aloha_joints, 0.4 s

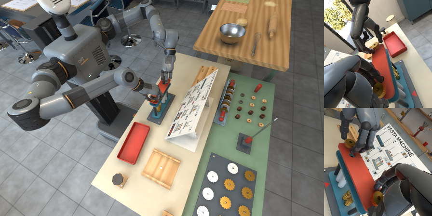R joints 93 71 -86 127 71 -53 53, 541 -52 214, -1 -1 -100, 85 53 -1, 36, tips 17 21 124, 26 73 124, 6 73 124, -13 40 66. L joints 76 75 -63 113 113 -58 -23, 543 115 215, -1 0 -100, -27 96 1, 36, tips 17 -20 124, 26 -73 125, 6 -73 125, -13 -40 67. Torso joints 609. Base. Camera 816 -445 857, -27 46 -85, 90 43 -5
[1.320, 1.309, -1.101, 1.976, 1.964, -1.015, -0.401, 0.38, 0.017, -0.020, 0.124, 0.026, -0.073, 0.125, 0.006, -0.073, 0.125, -0.013, -0.040, 0.067, 1.616, 1.244, -1.494, 2.217, 1.238, -0.920, 0.929, 0.37, 0.017, 0.021, 0.124, 0.026, 0.073, 0.124, 0.006, 0.073, 0.124, -0.013, 0.040, 0.066, 0.609, 0.000, 0.000, 0.000]

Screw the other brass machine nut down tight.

[1.363, 1.398, -1.242, 2.242, 1.321, -0.940, 0.694, 0.37, 0.017, -0.020, 0.124, 0.026, -0.073, 0.125, 0.006, -0.073, 0.125, -0.013, -0.040, 0.066, 1.511, 1.197, -1.300, 1.977, 1.911, -0.904, -0.234, 0.37, 0.017, 0.021, 0.124, 0.026, 0.072, 0.125, 0.006, 0.073, 0.124, -0.013, 0.040, 0.066, 0.608, 0.000, 0.000, 0.000]
